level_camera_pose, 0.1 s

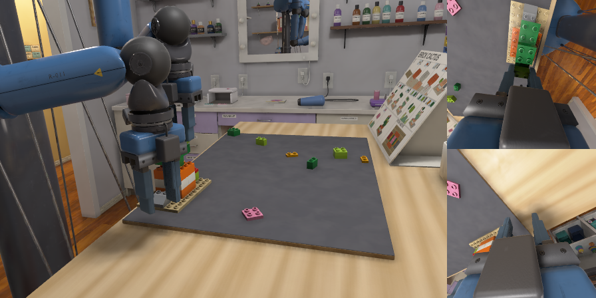R -118 246 531, 0 100 0, -68 0 -73, 43. L -102 187 732, 0 100 0, -93 0 38, 30. Base. Camera 321, -1 29 96, 100 5 0
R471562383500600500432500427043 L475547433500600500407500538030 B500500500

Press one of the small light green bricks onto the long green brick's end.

L475547433500600500407500538001
